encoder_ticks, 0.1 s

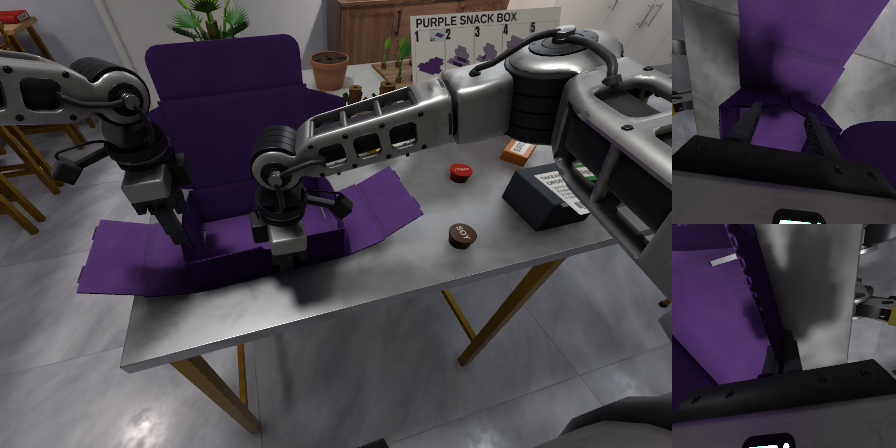R joints 91 20 -108 95 -91 68 -14, 428 -27 27, 3 8 -100, -100 0 -3, 3. L joints 109 22 -125 81 -67 67 -40, 509 124 91, 1 0 -100, 100 1 1, 60. Torso joints 366. Base. Camera 114 -23 439, 66 -20 -73, -28 -96 0
3086,2272,823,3132,1017,2821,1885,3,3290,2293,631,2974,1284,2811,1599,60,366,0,0,2048

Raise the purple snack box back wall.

3071,2267,812,3118,1018,2818,1882,17,3276,2287,630,2964,1287,2810,1593,60,364,0,0,2048
